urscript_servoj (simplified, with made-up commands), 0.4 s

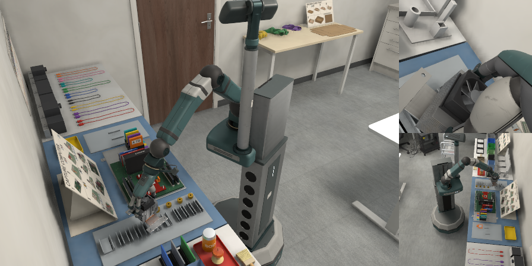R joints -87 39 88 16 0, 82 659 134, 0 -1 -100, 6 100 -1, 77, tips 15 4 125, 24 98 127, 6 92 125. Torso joints 602. Base. Camera -608 1209 1064, 50 -65 -57, -80 -61 -1
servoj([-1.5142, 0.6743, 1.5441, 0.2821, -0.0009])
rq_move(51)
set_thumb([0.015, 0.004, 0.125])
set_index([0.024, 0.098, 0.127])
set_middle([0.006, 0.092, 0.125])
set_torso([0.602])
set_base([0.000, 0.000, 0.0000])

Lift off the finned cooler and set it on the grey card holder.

servoj([-1.5263, 0.7216, 1.5289, 0.2422, 0.0019])
rq_move(92)
set_thumb([0.017, 0.038, 0.121])
set_index([0.023, 0.086, 0.129])
set_middle([0.006, 0.073, 0.122])
set_base([0.000, 0.000, 0.0003])
